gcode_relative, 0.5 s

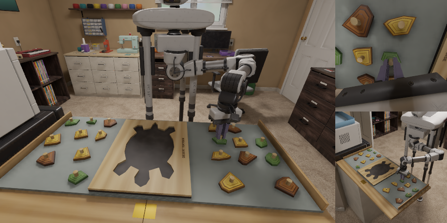R 652 110 45, 0 0 -100, 5 -100 0, 13. Base. Camera 1147 -193 449, -86 14 -48, 16 99 1

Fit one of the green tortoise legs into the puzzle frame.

G91 G1 X-15.8 Y-31.7 Z43.5 A0.0 B0.4 C17.5 S0.5
